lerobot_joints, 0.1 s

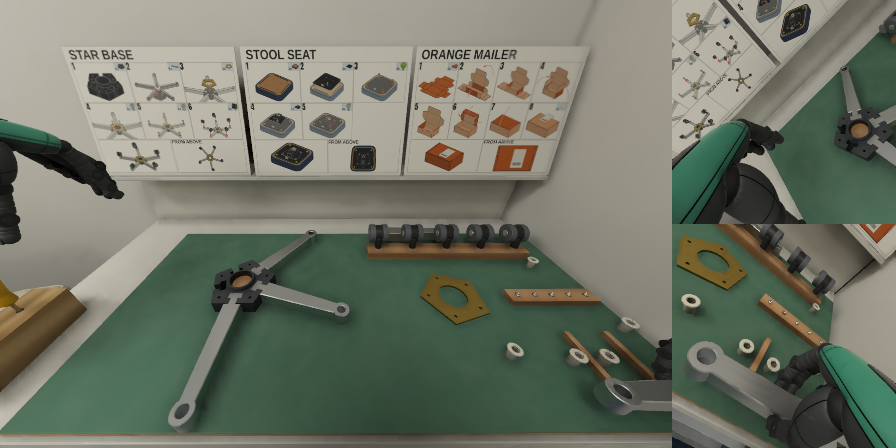R joints 127 136 -104 131 81 -68 -3, 325 -482 76, 0 0 -100, 100 -2 0, 24, tips 15 27 124, 24 66 125, 7 67 125, -9 40 60, -21 39 54. L joints 134 88 -86 113 96 -86 16, 457 363 285, 0 -1 -100, -98 20 0, 96, tips 15 12 123, 21 -106 124, 4 -106 125, -13 -107 122, -28 -104 102. Torso joints 171. Base. Head 0 20. Camera 192 0 433, 84 0 -54, 0 -100 0
{"right_j1.pos": 127.5, "right_j2.pos": 135.5, "right_j3.pos": -103.8, "right_j4.pos": 131.1, "right_j5.pos": 81.1, "right_j6.pos": -67.7, "right_j7.pos": -2.8, "right_grip.pos": 25, "right_thumb_x.pos": 14.8, "right_thumb_y.pos": 26.8, "right_thumb_z.pos": 123.8, "right_index_x.pos": 23.9, "right_index_y.pos": 65.5, "right_index_z.pos": 125.2, "right_middle_x.pos": 6.7, "right_middle_y.pos": 66.7, "right_middle_z.pos": 124.8, "right_ring_x.pos": -9.4, "right_ring_y.pos": 39.9, "right_ring_z.pos": 59.6, "right_little_x.pos": -20.9, "right_little_y.pos": 39.1, "right_little_z.pos": 54.2, "left_j1.pos": 133.6, "left_j2.pos": 88.1, "left_j3.pos": -85.9, "left_j4.pos": 113.2, "left_j5.pos": 95.9, "left_j6.pos": -85.9, "left_j7.pos": 16.0, "left_grip.pos": 100, "left_thumb_x.pos": 15.1, "left_thumb_y.pos": 12.0, "left_thumb_z.pos": 123.1, "left_index_x.pos": 21.1, "left_index_y.pos": -105.7, "left_index_z.pos": 124.2, "left_middle_x.pos": 4.0, "left_middle_y.pos": -106.2, "left_middle_z.pos": 125.3, "left_ring_x.pos": -12.5, "left_ring_y.pos": -106.9, "left_ring_z.pos": 121.5, "left_little_x.pos": -28.1, "left_little_y.pos": -104.4, "left_little_z.pos": 102.2, "t1.pos": 170.6, "forward.pos": 0.0, "left.pos": 0.0, "turn_left.pos": 0.0, "pan.pos": 0.1, "tilt.pos": 20.2}

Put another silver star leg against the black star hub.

{"right_j1.pos": 127.5, "right_j2.pos": 135.0, "right_j3.pos": -102.7, "right_j4.pos": 131.1, "right_j5.pos": 81.9, "right_j6.pos": -68.7, "right_j7.pos": -2.4, "right_grip.pos": 10, "right_thumb_x.pos": 17.1, "right_thumb_y.pos": 46.2, "right_thumb_z.pos": 117.5, "right_index_x.pos": 22.6, "right_index_y.pos": 54.6, "right_index_z.pos": 122.1, "right_middle_x.pos": 6.0, "right_middle_y.pos": 56.4, "right_middle_z.pos": 121.1, "right_ring_x.pos": -9.9, "right_ring_y.pos": 40.5, "right_ring_z.pos": 57.9, "right_little_x.pos": -20.8, "right_little_y.pos": 40.0, "right_little_z.pos": 52.6, "left_j1.pos": 133.6, "left_j2.pos": 88.2, "left_j3.pos": -85.9, "left_j4.pos": 113.2, "left_j5.pos": 95.9, "left_j6.pos": -85.9, "left_j7.pos": 16.0, "left_grip.pos": 100, "left_thumb_x.pos": 15.1, "left_thumb_y.pos": 12.0, "left_thumb_z.pos": 123.1, "left_index_x.pos": 21.1, "left_index_y.pos": -105.7, "left_index_z.pos": 124.2, "left_middle_x.pos": 4.0, "left_middle_y.pos": -106.2, "left_middle_z.pos": 125.3, "left_ring_x.pos": -12.5, "left_ring_y.pos": -106.9, "left_ring_z.pos": 121.5, "left_little_x.pos": -28.1, "left_little_y.pos": -104.4, "left_little_z.pos": 102.2, "t1.pos": 170.7, "forward.pos": 0.0, "left.pos": -0.1, "turn_left.pos": 0.0, "pan.pos": 0.1, "tilt.pos": 20.2}
